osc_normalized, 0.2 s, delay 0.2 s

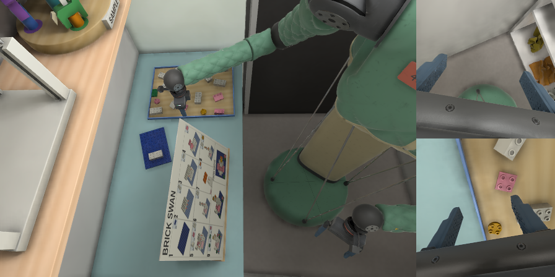R 257 -701 71, 0 0 -100, -77 -64 0, 73. L 361 144 -11, 50 0 -86, 0 -100 0, 110. Base. Camera 595 -147 1049, -26 -33 -91, -62 77 -11

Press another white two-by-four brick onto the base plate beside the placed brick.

[-0.210, -0.018, -0.025, -0.012, -0.010, -0.053, -0.33, 0.000, 0.000, 0.000, 0.000, 0.000, 0.000, -1.00, 0.000, 0.000, 0.000]
